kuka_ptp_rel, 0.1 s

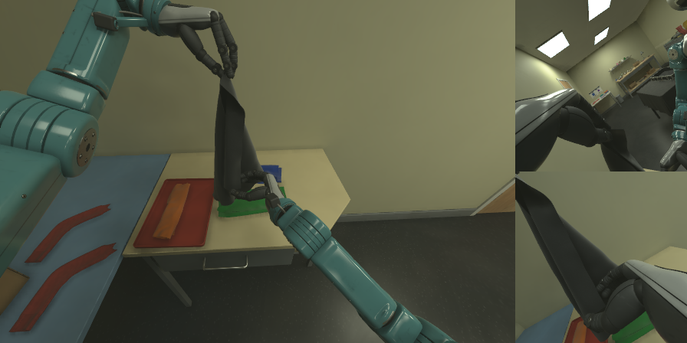R joints 22 13 -43 118 -5 -47 107, 487 49 1086, 34 90 -26, 93 -36 0, 42, tips 15 18 124, 21 75 125, 4 75 125. L joints 96 10 -29 40 106 -100 -47, 533 60 1351, -15 -49 -86, 3 86 -50, 0, tips 14 -39 125, 19 -51 126, 4 -49 126. Torso joints 383. Base. Head 0 41. Camera 128 0 1447, 75 0 -66, 0 -100 0

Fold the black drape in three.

R: PTP_REL {A1 0.20, A2 -0.47, A3 -0.20, A4 -0.28, A5 -0.29, A6 -0.19, A7 0.03}
L: PTP_REL {A1 -0.03, A2 0.03, A3 0.01, A4 0.08, A5 0.01, A6 0.00, A7 0.03}
